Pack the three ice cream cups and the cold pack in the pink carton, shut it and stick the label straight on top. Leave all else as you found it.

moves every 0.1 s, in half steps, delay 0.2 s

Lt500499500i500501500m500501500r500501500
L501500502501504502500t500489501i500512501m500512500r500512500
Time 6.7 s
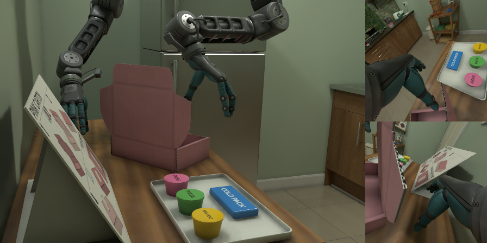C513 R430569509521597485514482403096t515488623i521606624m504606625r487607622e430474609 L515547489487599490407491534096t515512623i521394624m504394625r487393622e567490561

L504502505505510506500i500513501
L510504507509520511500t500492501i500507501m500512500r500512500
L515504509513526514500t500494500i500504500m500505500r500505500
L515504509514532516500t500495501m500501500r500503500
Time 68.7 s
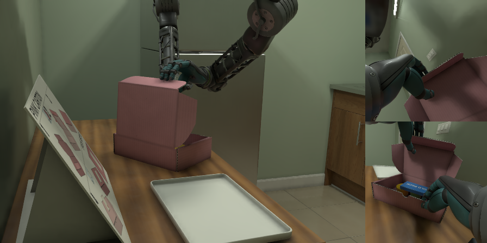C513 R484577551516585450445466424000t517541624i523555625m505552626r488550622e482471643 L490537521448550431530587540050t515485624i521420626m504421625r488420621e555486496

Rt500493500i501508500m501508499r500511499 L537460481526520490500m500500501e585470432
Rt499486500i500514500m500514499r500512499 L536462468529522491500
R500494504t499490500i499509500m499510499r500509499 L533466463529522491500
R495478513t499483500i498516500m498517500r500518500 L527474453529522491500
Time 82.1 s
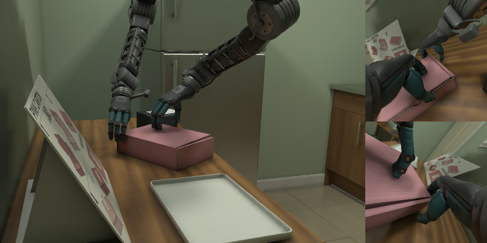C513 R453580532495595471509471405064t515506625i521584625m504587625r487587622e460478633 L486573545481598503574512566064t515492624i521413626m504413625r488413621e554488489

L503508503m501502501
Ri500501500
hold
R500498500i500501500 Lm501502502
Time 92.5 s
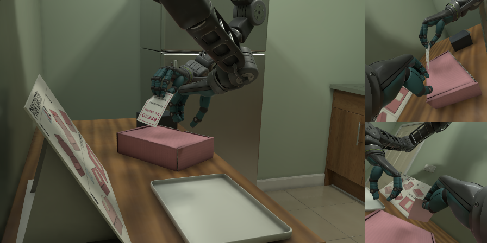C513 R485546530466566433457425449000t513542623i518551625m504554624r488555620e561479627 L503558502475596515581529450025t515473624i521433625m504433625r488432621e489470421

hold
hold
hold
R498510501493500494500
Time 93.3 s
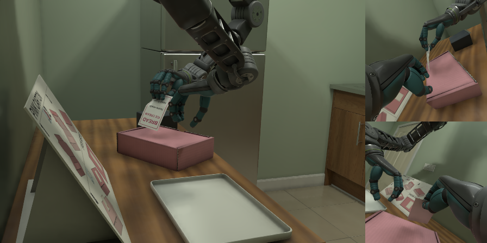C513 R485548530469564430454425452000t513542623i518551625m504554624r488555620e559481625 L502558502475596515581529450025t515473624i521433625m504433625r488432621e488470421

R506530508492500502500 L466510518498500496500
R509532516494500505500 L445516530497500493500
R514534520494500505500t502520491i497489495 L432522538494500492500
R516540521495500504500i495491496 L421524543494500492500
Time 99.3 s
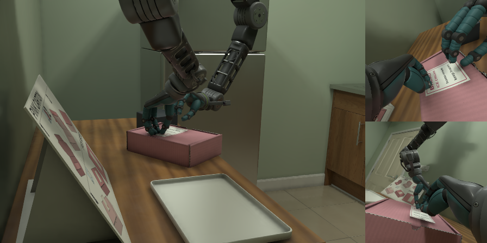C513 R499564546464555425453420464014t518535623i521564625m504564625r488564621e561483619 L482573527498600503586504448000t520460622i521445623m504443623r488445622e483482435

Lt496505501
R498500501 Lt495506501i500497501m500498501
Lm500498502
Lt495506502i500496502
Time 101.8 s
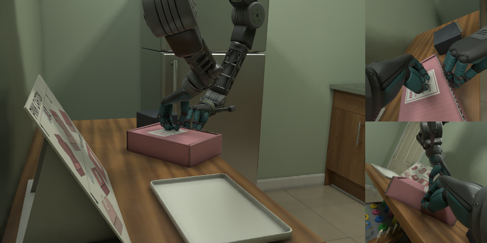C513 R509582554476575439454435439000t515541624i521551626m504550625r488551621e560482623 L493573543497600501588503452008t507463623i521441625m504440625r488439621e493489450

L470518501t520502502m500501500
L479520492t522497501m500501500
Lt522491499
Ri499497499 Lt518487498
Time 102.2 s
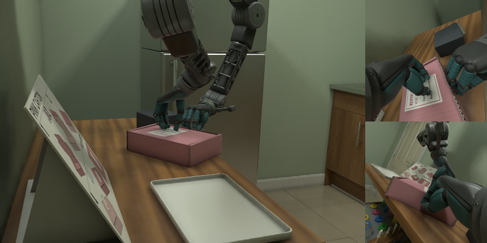C513 R509582554476575439454435439000t515541624i522551625m504549625r488551621e560482623 L489572545498600500588501452024t509478626i521439626m504439625r488439621e492489451

Lt517485497
Rt501504499 L500500504500500500500t516484497
Lt516483496
Lt502492498
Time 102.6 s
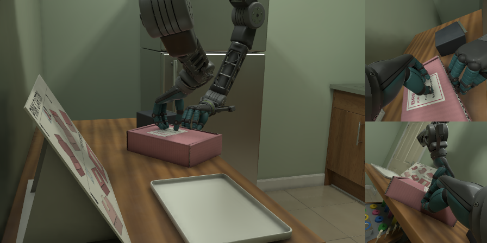C513 R509582554476575439454435439000t514541624i521551625m504549625r488551621e560482623 L489572544499600500587500451021t516475626i521439626m504440625r488439621e491489450

Lt490502501
Lt487506502
Rt501503499 L498500496t490505501
R500502500 L480506476503500503500t495503500
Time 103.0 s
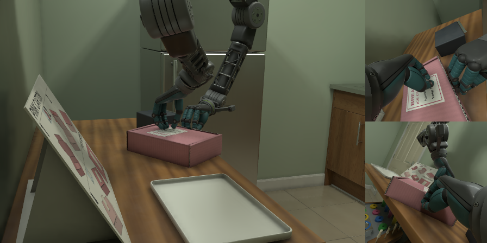C513 R509581554476575439454436439000t515541624i521551625m504549625r488551621e560482624 L489572545499600500587500451009t523463624i521439626m504440625r488439621e491489450

L460514452504498505500
L454514442504498505500
R497502499 L459512444m500499500
L477512451t495503501
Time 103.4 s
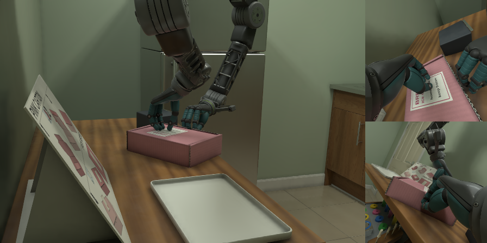C513 R509582555476575439454436439000t515541624i521551625m504549625r488551621e560482623 L485573540498600503588503452010t519465624i521439626m504441625r488439621e489488446

L498512457t493504501i499500500
L516512464m500498501
L523514468t493506502
L520514476t494508502i500501499
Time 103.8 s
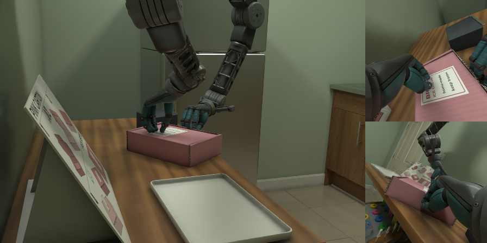C513 R508582555476575439454436439000t515541624i521551625m504549625r488551621e560482623 L481572532497600504588505452009t517463623i521439626m504440625r488439621e486485439

Lt495509502
Lt496511502
Lt496512502
Lt496513503i500500501m499502501
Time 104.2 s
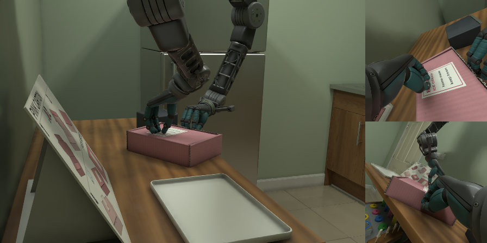C513 R508582555476575439454436439000t515541624i521551625m504549625r488551621e560482623 L483572530496600504588505452008t514462623i521440625m504438625r488439621e487484437

Lt497514503
R503500497 Lt497515503
R505500496 L508514488t497516503
Lt497517503
Lt498517503
Lt498518503
Lt498519503m501500501
L513514485t498520503
L522514477t498521503m501500501
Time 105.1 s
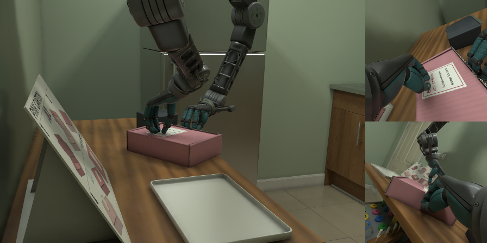C513 R509582555476575439454436439000t515541624i521551625m504549625r488551621e560482623 L483572530496600504588505452008t514463623i521440626m503440625r488439621e487484437

L532514470m500499500
L535510471498500501500t497521502m500498500
L531496472501500506500m500497500
L530476475507500515500t498520502
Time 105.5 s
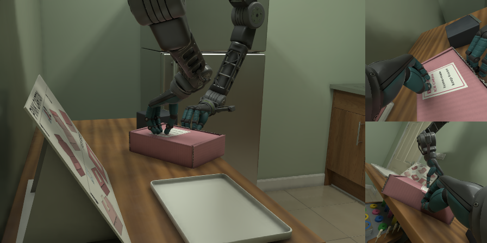C513 R509582554476575439454436439000t515541624i521551625m504549625r488551621e560482623 L485572528496600504588505453009t515464624i521440626m504442625r488439621e487483436

R499500494 L533454472510500522500t499524500i500489500m500489500r500490500e509482476
R489500485t500503499 L543440465513500523500t502515498i500479500m500482500r500479500e512476473
R481500473 L558436454513500523500t502506498i500478499r500481500e517472470
R477502469 L570436441514500525500t502498499m500485500r500487500
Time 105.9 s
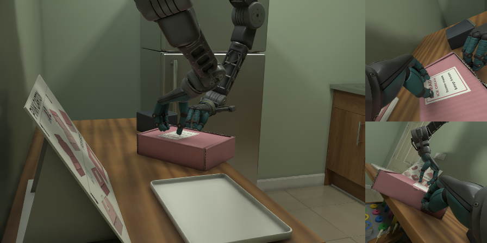C513 R509582554476575439454436439000t515541624i521551625m504549625r488551621e560482623 L491567523488599507587514453034t513487626i521438626m504437625r488437622e490480433

R478502466 L566442443511500524500r500493500
R479500470 L555454453508500518500i500498500
R489496485 L535470471506500513500
R506490513 L517486485
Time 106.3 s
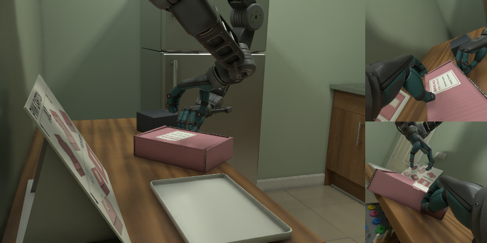C513 R505582549476575439454435439000t514541624i521551625m504549625r488551621e558484621 L503555513472595516583532455060t515492624i521417625m504417626r488417622e494474426

R522476538504494500500t501501500i501500500m500503501r499503501
R523454551512484497500t500489501i501512502m500509501r499510501
R521434554518474496500t500474501i501525502m499529503r499527501
R515420557522470494500t500469500i500530500m500529500r500530500
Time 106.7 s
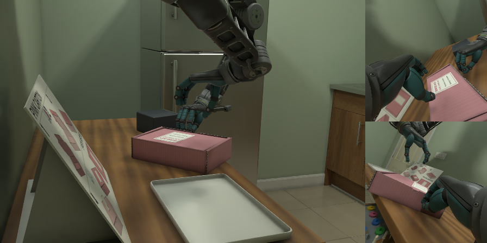C513 R505579550477576439455436438000t514541624i521551625m504550625r488551622e559482623 L508550509467593518581538456061t515491624i521416625m504416625r488415622e496472425

R515424551520472495500t500477500i499521499
R511438539515478495500i499512498m501512498r501511499
R506460523510486498500
R503480512r500502499
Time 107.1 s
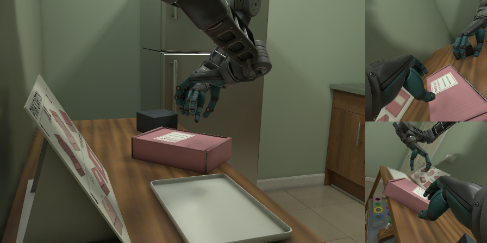C513 R509565561490585448466448422051t515513625i522579626m504578626r487581623e559468645 L508550509467593518581538456061t515491624i521416625m504416625r488415622e496472425

hold
hold
hold
hold
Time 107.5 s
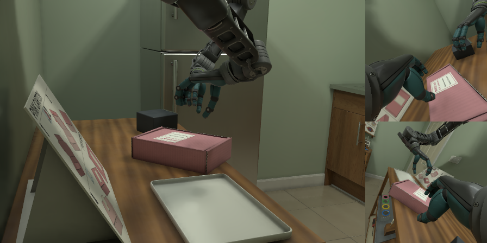C513 R511560565494587451471452417060t515509625i521584625m504584625r487585621e557462651 L508551509467593518581538456061t515491624i521416625m504416625r488415622e496472425

hold
R498502501 L501502502
hold
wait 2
R516510486496502500500t500504500i500495500m500495500r500495500
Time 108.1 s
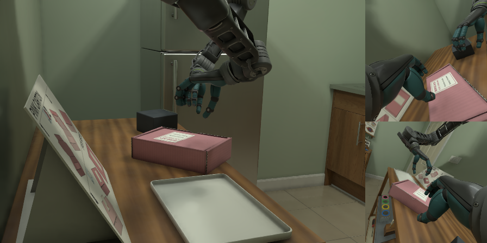C513 R510560565494587451471451418060t515509625i521584625m504584625r487585621e557463651 L508551509467593518581538456061t515491624i521416625m504416625r488415622e496472425

R534524469491506500500t500511500i500488500m500488500r500488500
R555538448487510501500t500511500i500488500m500488500r500488500
R564544438486512502500t500511500i500488500m500488500r500488500
R567548434484514503500t500510500i500494500m500495500r500495500
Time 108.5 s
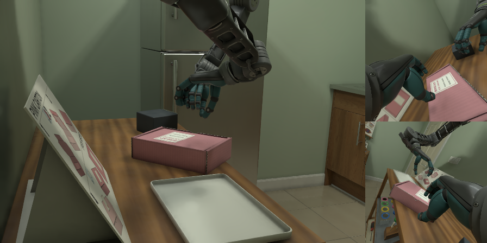C513 R515563561493585447468448421047t515515625i521577626m504577625r487578621e559465648 L508551509467593518581538456061t515491624i521416625m504416625r488415622e496472425

R559550437484514503500t500504500i500495500m500495500r500495500
R542554448489510501500t500504500
R521556460496504500500t501504498i500496499m500497499
R499552465t500501500i500499500m500499500 L498500501
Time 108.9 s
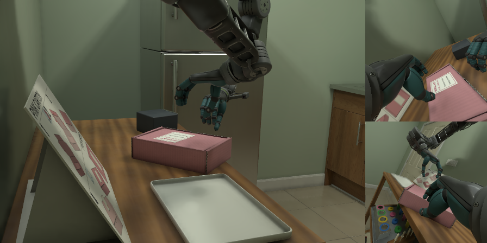C513 R527573547486578439462439430028t515525625i521568626m504568625r487569621e566473633 L508551509467593518581538456061t515491624i521416625m504416625r488415622e496472425

R489544466t500501500
R480528465
R475514470i500501500 L496502500t500493500i500506500m500506500r500506500
R471504471 L479514497497498495500t500487500i500512500m500512500r500512500
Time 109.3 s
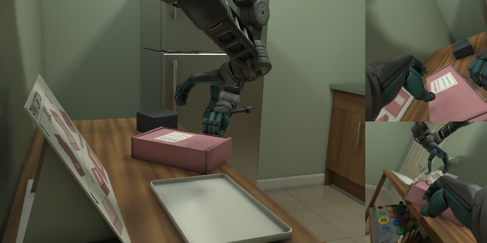C513 R527583540485577438462438431025t515526624i521566625m504567625r487568621e564481621 L508551509467593518581538456061t515491624i521416625m504416625r488415622e496472425

R468500469 L457528489495496489500i500512500m500512500r500512500
R464500466 L430546482492496484500t500493500i500507500m500504500r500507500
R467500467m499502500 L415556478491494480500t500492498i500504499m500502499r500505500e446498483
R471500470 L421550481491494480500t500498500i500503500m500503500e450498488
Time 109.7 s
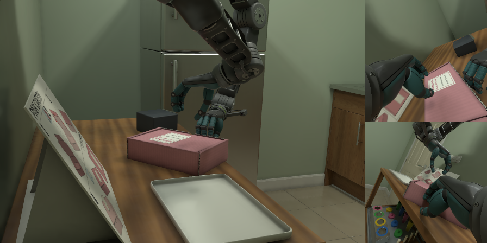C513 R521584534486578439462438431024t515527625i521567625m504566625r487568621e560484617 L502555508471595516584533456038t515480624i521427625m504427626r488426622e494472424

R473500475 L442536485493496485500i500500501m500502500e464498493
R483500482 L472520491t501489498i500507499m500504499
L489508496497500497500t500499500i500501500m500502500
Lt501491498i500506499m500504499
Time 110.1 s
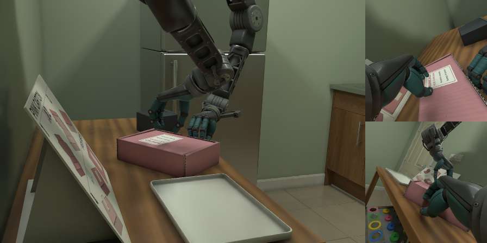C513 R515583528486577438462438431025t515527625i521567625m504567625r487567621e557487614 L488564504482598510588520458033t515477624i521429626m504429625r488430622e484472422

L501498502500500500500t499505502i500497501m500500501
Lt499504501
hold
Rm501499500 L500502500
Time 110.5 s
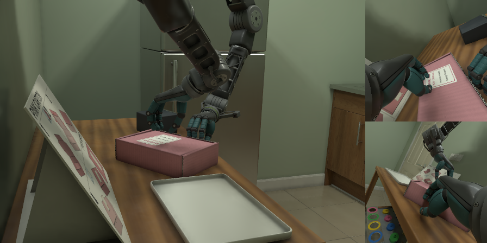C513 R515584527486578439462438431025t515527625i521567625m504567625r487567621e556487613 L488564504483598509588519457025t515472624i521433625m504432625r488430622e484471422

L500506500497502493500t500501500
L500512500491504484500
L497518499486504475500
L497522499485506472500
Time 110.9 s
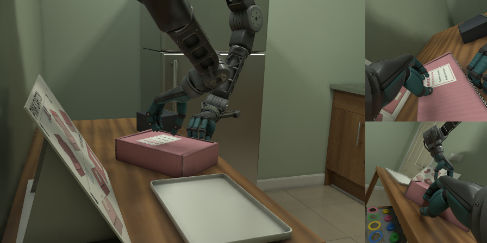C513 R515584527486578439462438431025t515527625i521567625m504567625r487567621e556487613 L488565504486599507589516456030t515476624i521431626m504431626r488430622e483471422

L497522499489506476500
L500522500492504484500
L500524500496502491500
L501526502
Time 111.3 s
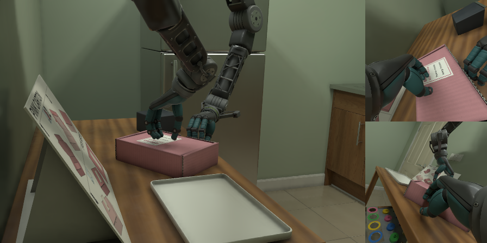C513 R515584527486578439462438431025t515527625i521567625m504566625r487567621e556487613 L489570503503600499588497453030t515476624i521430626m504431626r488430622e480471421

L500518500
L504512500
L516512510
L526512523m500497501
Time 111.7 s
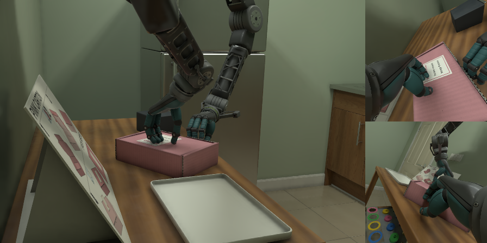C513 R515584527486578439462438431025t515527625i521567625m504566625r487567621e556487613 L488572504505600498588495452028t515476624i520433625m504433624r488430622e480472422

L537514538i501497501m499496501
L539514542i502496501
L541512541m500496502
Rm499501500r500501501 L537510538i502495502
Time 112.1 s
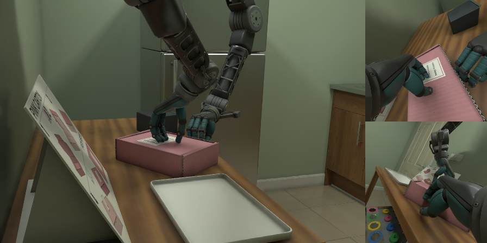C513 R515584527486577438462438431025t515527625i521567625m505566625r487567621e556487613 L492573509504600498588495452028t515476624i520433624m504432624r488430622e483475425

L530492526501500502500i501495502m501496503
L518472511503500507500t500506500i501488501m501489502r500494500
L516454492508500512500t500515500i500483500m500483500r500487500
R501498502 L519446474509500516500i499488499m500488499r500487500e501476473
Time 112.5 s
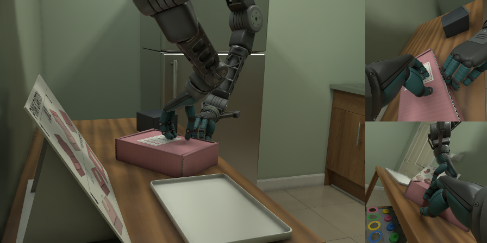C513 R515584527486578439462438431025t515527625i521567625m504567625r487568622e556487613 L498572515503600499588497453032t515476624i522429626m504428626r488430622e488478430

R513494518 L535444451513500523500r500491500e503470468
R521486536t500494500i500506500m500506500r500505499 L547440434516500530500m500500499
R515464551506494499500t500482500i500517500m500517500r500512500 L555438424518500534500
R495438555513488499500t500483500r500512500 L553440425518500534500
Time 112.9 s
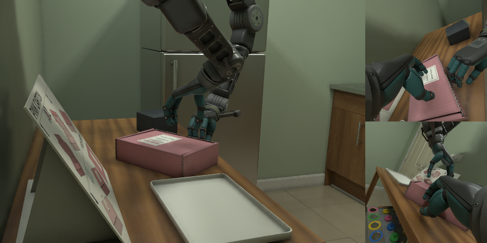C513 R516583530486578439462438431025t515527625i521567625m504567625r487568622e557486615 L503561509490599506587512453060t515490624i521415625m504415626r488416622e489474425

R475418560517484499500r500512500 L542450439515500528500
R471412555519484498500 L531464457511500519500
R474422545514486498500 L516482477507500510500
R479442532511490499500r500502500 L505494491
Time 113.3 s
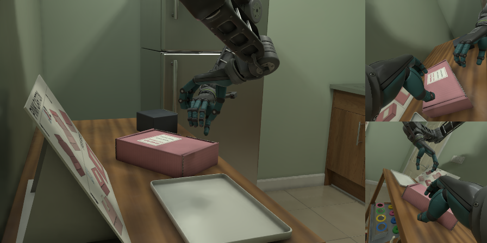C513 R515570541491583445467446423059t515510625i521583625m504584625r487582622e559478632 L512549496470594517582535455060t515491624i521415625m504416625r488416622e493467420

R490468516
L502500499
L502500499
R500502500
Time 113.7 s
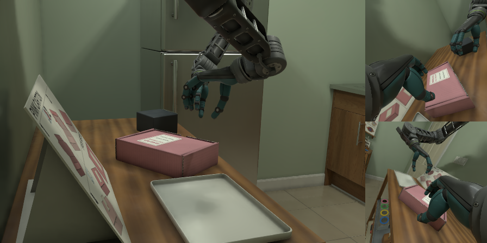C513 R512560547495587451472452417060t515509625i521584625m504584625r487585622e553469647 L513548494467593519581538456060t515491624i521415625m504416625r488416622e493466419

hold
hold
hold
hold
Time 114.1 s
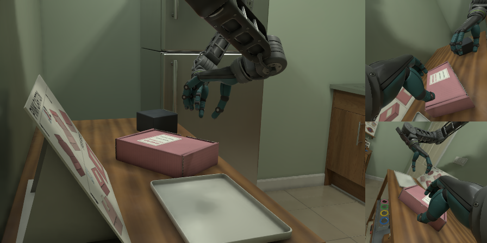C513 R512560547495587451472451417060t515509625i521584625m504584625r487585622e553469647 L513547494467593519581538456060t515491624i521415625m504416625r488416622e493466419

hold
hold
hold
hold
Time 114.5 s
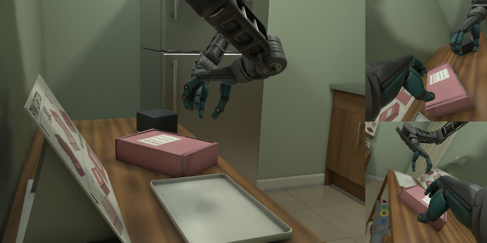C513 R512560547495587451472451417060t515509625i521584625m504584625r487585622e553469647 L513548494467593519581538456060t515491624i521415625m504416625r488416622e493466419

hold
hold
hold
hold
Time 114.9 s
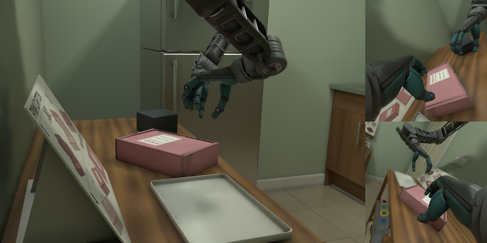C513 R512560547495587451472451417060t515509625i521584625m504584625r487585622e553469647 L513548494467593519581538456060t515491624i521415625m504416625r488416622e493466419

done
